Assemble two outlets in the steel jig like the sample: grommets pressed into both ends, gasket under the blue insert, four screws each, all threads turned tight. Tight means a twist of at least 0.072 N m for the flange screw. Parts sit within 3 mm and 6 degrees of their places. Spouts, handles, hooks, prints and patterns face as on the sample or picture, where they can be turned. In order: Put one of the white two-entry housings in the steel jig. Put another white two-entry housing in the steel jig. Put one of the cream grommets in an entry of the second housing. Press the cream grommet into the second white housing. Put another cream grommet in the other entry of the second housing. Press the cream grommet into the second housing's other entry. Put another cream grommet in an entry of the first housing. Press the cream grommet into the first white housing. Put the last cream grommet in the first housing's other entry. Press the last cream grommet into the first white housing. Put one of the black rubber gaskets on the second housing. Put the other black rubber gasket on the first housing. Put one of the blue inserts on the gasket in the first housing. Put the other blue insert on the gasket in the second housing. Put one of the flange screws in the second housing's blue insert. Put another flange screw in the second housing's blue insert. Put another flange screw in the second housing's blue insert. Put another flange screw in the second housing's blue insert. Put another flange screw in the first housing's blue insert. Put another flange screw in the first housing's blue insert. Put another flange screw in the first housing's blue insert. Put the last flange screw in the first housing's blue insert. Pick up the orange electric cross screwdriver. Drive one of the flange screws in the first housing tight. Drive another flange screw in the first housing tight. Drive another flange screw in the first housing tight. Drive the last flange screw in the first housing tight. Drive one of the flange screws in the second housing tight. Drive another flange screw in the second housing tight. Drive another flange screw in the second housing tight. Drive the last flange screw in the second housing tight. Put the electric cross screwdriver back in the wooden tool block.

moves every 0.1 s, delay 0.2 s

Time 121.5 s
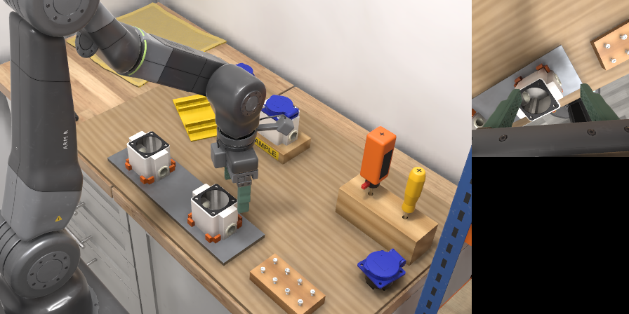C542 R505715467500600500528500404081e445593437

R524500489500529500500
R524500489500529500500
R523499490500529499500
R523499490500529499500
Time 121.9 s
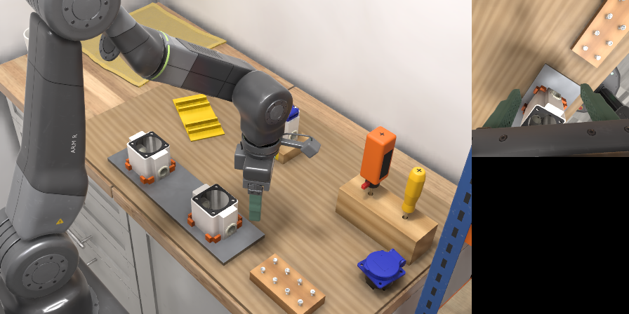C542 R516715462499600500479500402082e452594438

R523500489500529500500
R523500489500530500500
R524500489500530500500
R523499489499529499500
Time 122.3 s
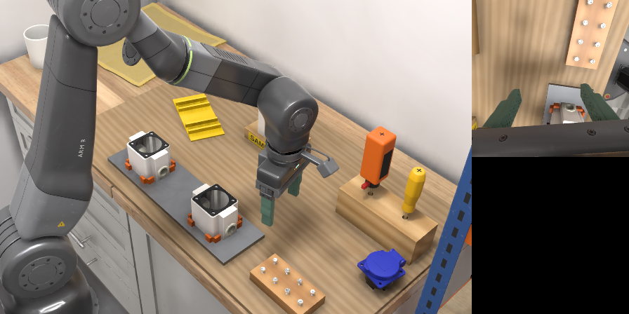C542 R527715458500600501440500420082e459597438

R523500489499529499500
R523500490500529500500
R523499490500529500500
R523499489500530500500
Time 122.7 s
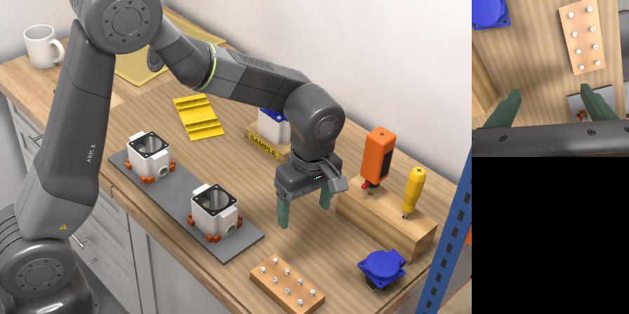C542 R537715453500600500411500454082e466599438

R523499489500530499500
R523500489500529499500
R523499490500529500500
R523499490500529500500
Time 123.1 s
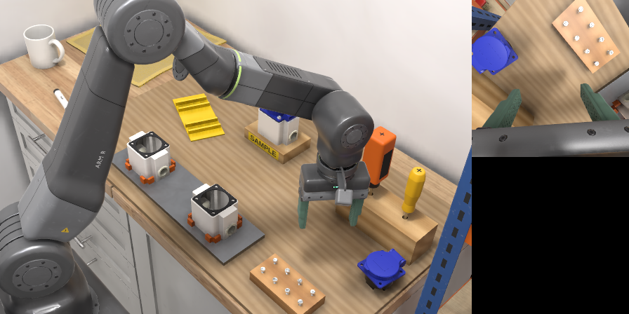C542 R548715449500600500400500496082e473603437

R523499490500529499500
R523500489500530499500
R523499489500530500500
R523500489500529500500
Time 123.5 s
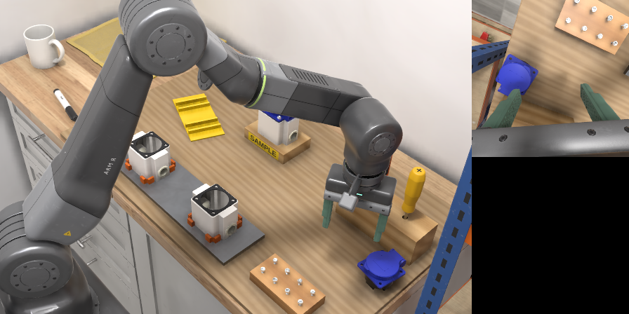C542 R558715444500600500408500539082e480607436

R522505490500528500500
R520512491500526499500
R513519494500518500500
R505522497500508500500
